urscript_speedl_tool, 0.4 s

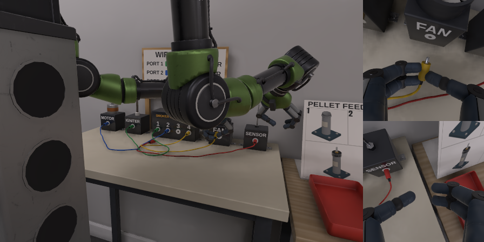R 337 179 735, 39 85 36, 80 -11 -59, 24, tips 0 -21 129, 12 21 131, -12 20 131. L 140 258 843, 15 88 46, 97 -5 -22, 5, tips 0 11 125, 12 -11 130, -12 -11 129. Base. Camera 312, 0 22 97, 100 -2 0

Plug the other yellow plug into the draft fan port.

speedl(in_tool([0.000, 0.000, 0.000, 0.00, 0.00, 0.00]), a=5) # right
rq_move(206) # right
set_thumb([0.000, 0.000, 0.000]) # right
set_index([0.000, 0.000, 0.000]) # right
set_middle([0.000, 0.000, 0.000]) # right
speedl(in_tool([0.009, 0.002, 0.031, 0.08, -0.39, -0.05]), a=5) # left
rq_move(255) # left
set_thumb([0.000, 0.000, 0.000]) # left
set_index([0.000, 0.000, 0.000]) # left
set_middle([0.000, 0.000, 0.000]) # left
set_base([0.000, 0.000, 0.000])
